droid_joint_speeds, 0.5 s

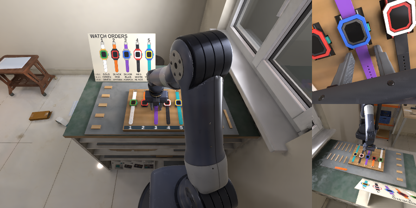R joints -20 38 91 0 51 21, 474 153 901, -1 0 -100, -1 -100 0, 38. Torso joints 503. Base. Head 0 52. Camera 16 154 1522, 62 0 -79, 0 -100 0

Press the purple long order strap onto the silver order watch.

[0.13, -0.04, -0.13, 0.00, 0.18, 0.12, 0.66, 0.000, 0.000, 0.000, 0.000, 0.00, 0.00]
